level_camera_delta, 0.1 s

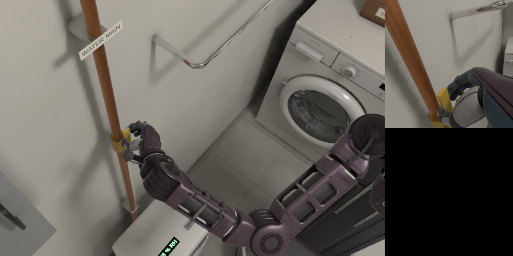R -102 848 437, -72 60 34, 43 0 90, 20, tips 14 27 102, 18 57 104, 3 62 104, -10 62 102, -23 64 92. Camera 2030, 6 87 48, 100 -7 0

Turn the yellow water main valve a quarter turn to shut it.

R500501501500500500501t499490502i500504501m500499501r500499500l500499500
